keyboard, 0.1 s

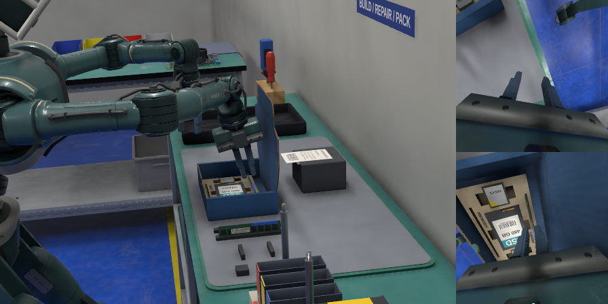R 12 611 1716, 20 98 3, 97 -21 12, 13. L -137 567 1966, -2 100 1, -88 -2 48, 42. Base. Camera 684, -2 31 95, 100 6 0

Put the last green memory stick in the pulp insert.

R> a5 r6 s5 q3
